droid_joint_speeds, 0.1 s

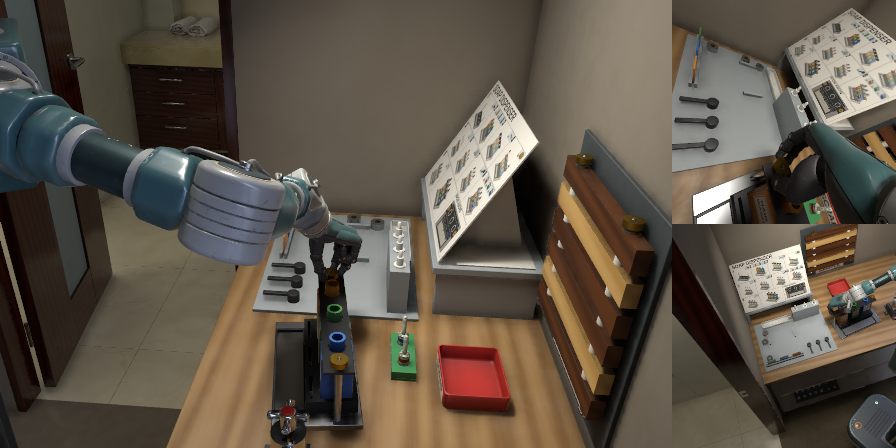R joints 78 51 -105 106 42 -43 57, 547 -130 137, 0 0 -100, 94 35 0, 19, tips 15 31 124, 24 65 125, 5 65 124, -10 41 57, -21 41 52. Torso joints 857. Base. Camera 125 -987 750, 40 79 -47, 90 -44 2

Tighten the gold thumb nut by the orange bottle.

[-0.30, -0.14, 0.35, 0.18, -0.69, -0.96, 1.29, 0.96, 0.005, 0.050, -0.025, -0.004, -0.029, -0.004, 0.000, -0.020, -0.006, 0.000, 0.000, 0.000, 0.000, 0.000, 0.000, 0.000, 0.000, 0.000, 0.00]
